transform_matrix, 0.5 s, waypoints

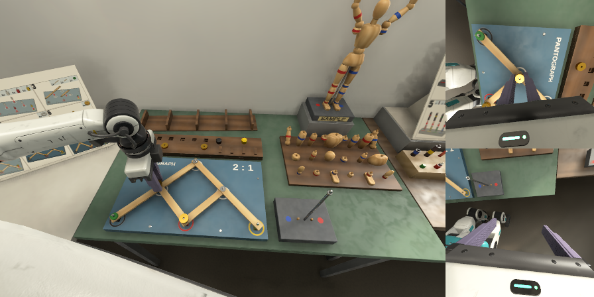R 280 -342 300, 0 0 -100, 0 -100 0, 128. L 364 292 63, 0 0 -100, 92 40 0, 24. Base. Head 16 50. Camera 144 21 565, 62 18 -76, 28 -96 0
right matrix: 1.000 0.000 0.000 0.280 0.000 -1.000 0.000 -0.342 0.000 0.000 -1.000 0.300; gripper: 0.128
left matrix: -0.403 0.915 0.003 0.364 0.915 0.403 0.001 0.292 -0.001 0.003 -1.000 0.063; gripper: 0.024
base: 0.000 0.000 0.000
head: 0.281 0.868

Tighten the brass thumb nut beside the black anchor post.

left matrix: 0.096 0.995 0.003 0.364 0.995 -0.096 -0.001 0.292 -0.001 0.003 -1.000 0.063; gripper: 0.000
